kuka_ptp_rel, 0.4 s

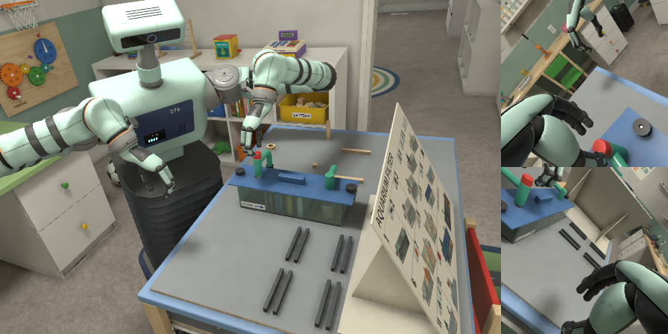R joints 98 79 -51 137 108 -90 82, 461 -131 921, -1 0 -100, 87 50 -1, 37, tips 12 14 104, 20 64 105, 5 64 105. L joints 82 73 -32 128 122 -90 43, 465 127 931, 0 0 -100, -51 86 0, 33, tips 13 -16 105, 20 -62 105, 5 -62 105. Torso joints 96. Base. Camera 1160 -258 1364, -75 40 -52, 52 84 -11

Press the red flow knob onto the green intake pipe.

R: PTP_REL {A1 -0.09, A2 0.06, A3 0.03, A4 -0.03, A5 -0.03, A6 0.08, A7 -0.12}
R: GRIP(36.9)
L: PTP_REL {A1 -3.57, A2 -0.50, A3 0.01, A4 1.25, A5 -3.71, A6 2.29, A7 -1.10}
L: GRIP(33.5)
